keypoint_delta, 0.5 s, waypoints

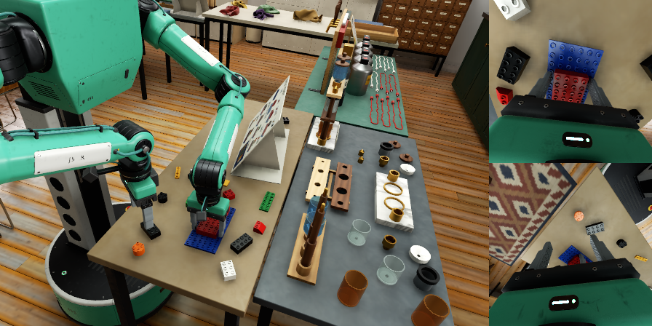R -209 579 557, -1 100 -1, -58 0 82, 77. L -53 731 651, -1 100 0, -96 0 28, 75. Base. Camera 1475, 5 59 81, 100 -8 0

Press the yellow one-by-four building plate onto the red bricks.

R500500500500500500500501500 L499486501496500503504500498 B500500500
